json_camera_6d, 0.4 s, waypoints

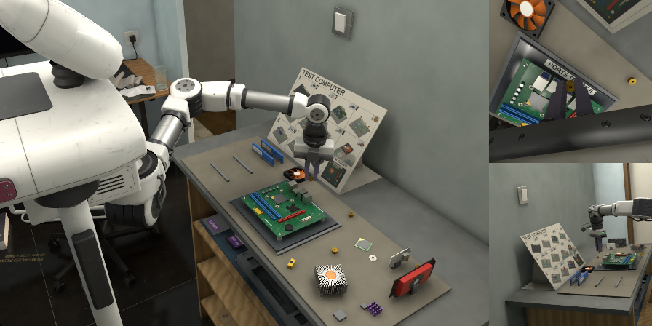R 200 39 1265, 0 83 56, 98 10 -15, 14. Base. Camera 827, 0 -84 -55
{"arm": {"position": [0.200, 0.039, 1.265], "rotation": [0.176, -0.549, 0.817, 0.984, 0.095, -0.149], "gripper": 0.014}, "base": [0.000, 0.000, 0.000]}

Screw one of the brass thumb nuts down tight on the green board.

{"arm": {"position": [0.163, 0.026, 1.286], "rotation": [-0.467, -0.491, 0.735, 0.884, -0.259, 0.388], "gripper": 0.000}, "base": [0.000, 0.000, 0.000]}
